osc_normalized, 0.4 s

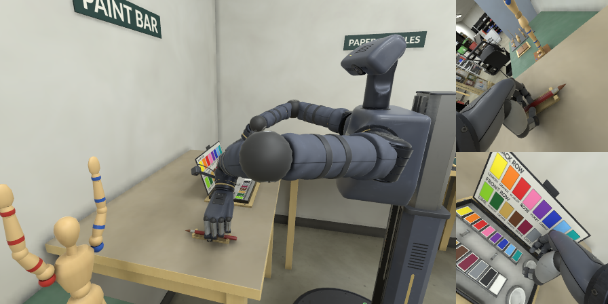R 547 -104 59, -2 -1 -100, 98 21 -2, 22, tips 14 21 124, 16 72 126, 6 44 74, -10 39 65, -21 39 59. L 467 327 2, 0 5 -100, 8 -100 -5, 1, tips 17 -34 106, 19 -57 107, 6 -44 74, -10 -40 66, -21 -39 59. Camera 226 866 433, 33 -90 -28, -94 -34 -1

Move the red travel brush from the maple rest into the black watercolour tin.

[-0.133, -0.450, 0.245, 0.029, -0.060, 0.748, 0.54, 0.000, 0.000, 0.000, -0.004, -0.007, 0.001, 0.000, 0.000, 0.000, 0.000, 0.008, 0.006, 0.000, 0.000, 0.000, 0.001, -0.001, 0.000, 0.000, 0.000, 0.000, 0.99, 0.003, -0.023, -0.008, 0.003, 0.019, -0.007, 0.000, -0.001, -0.023, 0.000, 0.000, -0.017, 0.006, -0.007, -0.020]
